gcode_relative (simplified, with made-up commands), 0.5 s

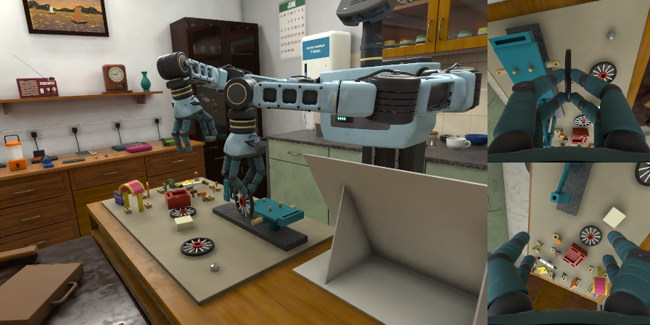R 501 -296 260, -26 -4 -96, 93 24 -26, 99, tips 18 -58 131, 19 58 131, -19 58 131, -19 -58 131. L 529 -45 174, 0 -7 -100, 98 -19 1, 2, tips 19 8 131, 19 -10 131, -19 -9 131, -19 9 131. Base. Camera 969 525 404, -60 -77 -23, -78 62 -6

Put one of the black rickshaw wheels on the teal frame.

T1 G91 G1 X21.8 Y-40.9 Z-106.9 A-12.9 B-10.3 C-5.7 S99.4
T2 G91 G1 X-9.4 Y-1.6 Z-39.5 A2.2 B1.6 C5.3 S0.0
